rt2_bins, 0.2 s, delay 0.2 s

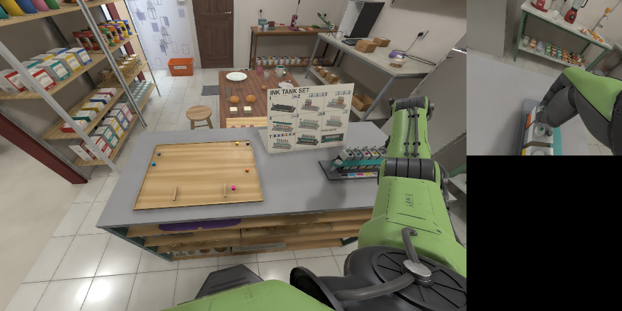R 439 -764 123, 16 -5 -98, -41 -91 -2, 3, tips 15 33 124, 16 58 125, 7 45 63, -10 43 56. Base. Camera 126 -17 584, 65 -14 -75, -21 -98 0

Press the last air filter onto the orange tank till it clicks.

0 127 130 127 124 130 129 255 129 133 125 129 123 125 128 128 128 128 128 128 128 128 128
